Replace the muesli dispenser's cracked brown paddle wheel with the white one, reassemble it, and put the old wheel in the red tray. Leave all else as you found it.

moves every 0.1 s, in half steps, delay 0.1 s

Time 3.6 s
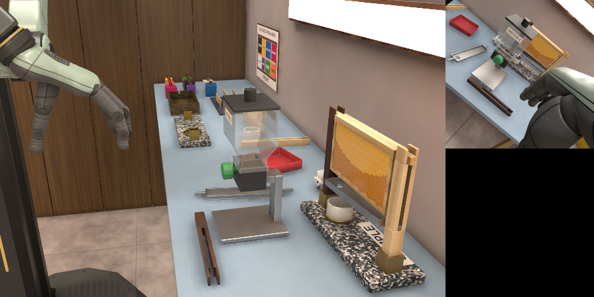C522 R439564417500600500596500527115t519487648i527625649m505626650r484626645e394540481

hold
Rm500498500
Ri497500500m500477498r500488501
Ri495500500m501448482r500451492
Ri493500499m502437455r502431465
Rm502456451r503443438
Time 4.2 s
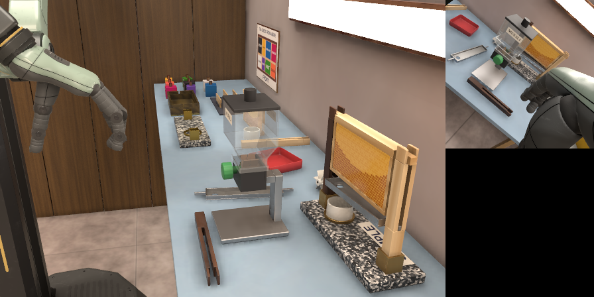C522 R439564417500600500596500527097t519487648i523624649m506583638r483589642e394540481

Rm502482467r504475447
Rm501496487
Rm500499493r500500492
Ri500501500m500500494
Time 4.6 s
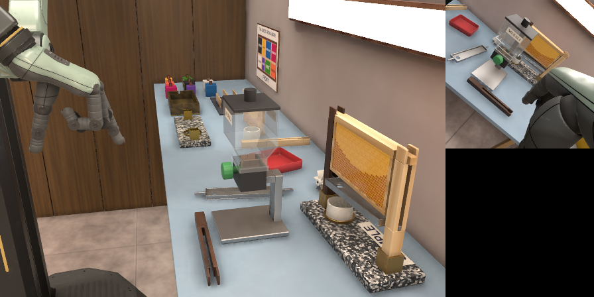C522 R439564417500600500596500527081t520487647i520621650m508553595r487548581e394540481

R506502506502506499500t500503501i500497500
R516508514502512496500t500507501i500493500
R524514525505520492500t500510501i500491500
R533516531506530491500t500510500i500491500
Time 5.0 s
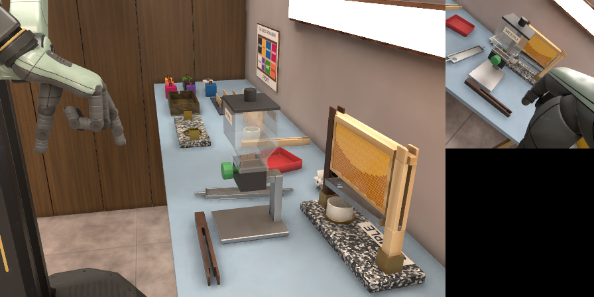C522 R441566419502600501598498521072t520493649i520615650m508553590r487548580e393544485

R537518534506534491500t500510500i500491500
R538520535507532489500t500510500i500490500
R538522535507532489500t500511500i500489500
R538522535507534489500t500511500i500489500
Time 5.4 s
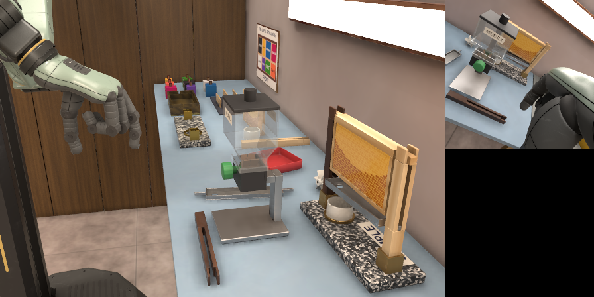C522 R450570427510599506599490496053t520506649i520602650m508553590r487548580e393552497

R536520537507534489500t500511500i500495500
R536520537507532489500t500509500i500495500
R538520535505532490500t500503500i500494500r500500499
R538522535505532490500t500512499i501483498m500500497r500500497
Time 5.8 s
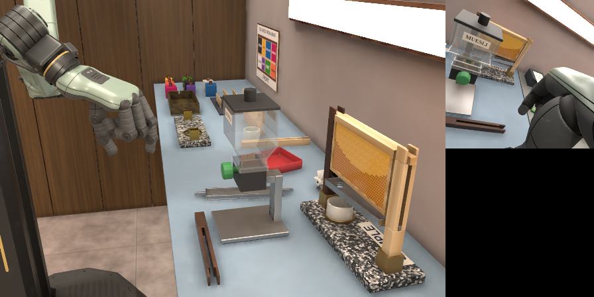C522 R458574435520598507594483470035t520518649i520593650m508552590r487548580e392559511

R538522535507534489500t500501500i499500500m500500501r499500500
R536522537507534489500t500499500i499505500m500500501r500500501
R537520538507532489500t500496500
R537520538507532489500
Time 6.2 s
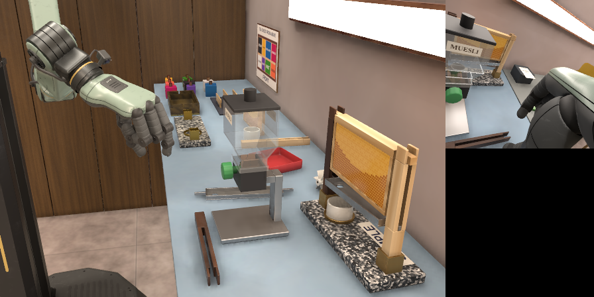C522 R467579443529595507582479446032t520521649i519590650m508552590r486548579e390564526

R539522537505534490500
R539522537505534490500
R539520537507532489500
R539520537507532489500
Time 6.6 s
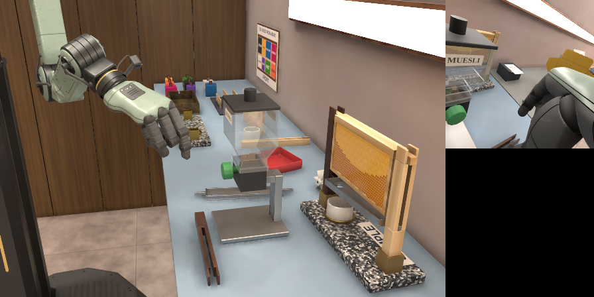C522 R476583451538593503563477426033t520520648i519592650m508552590r487548579e387567538

R537522538505534490500
R537522538507534489500
R538520535507532489500
R538520535508532490500
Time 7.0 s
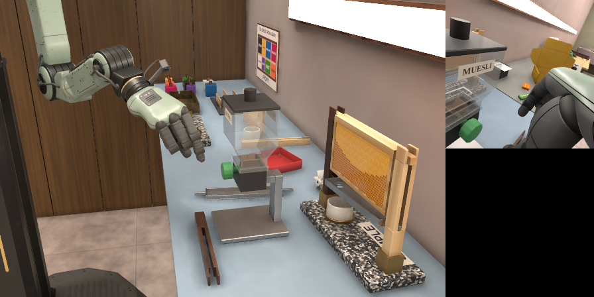C522 R486588460546589497538477410033t520520648i519592650m508552590r487548579e384567544

R534518533506530491500
R527516526505524492500
R518510517503516493500
hold
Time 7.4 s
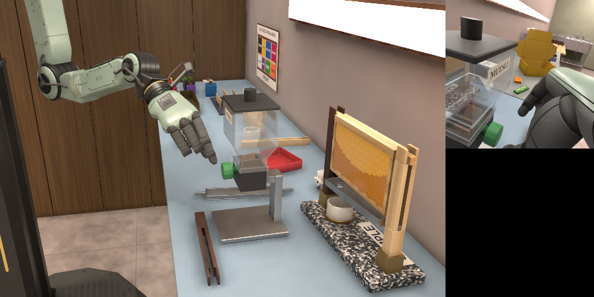C522 R492592465549587491521479404033t520520648i519592650m508552590r487548579e384567546

hold
hold
R500500500
R503502501
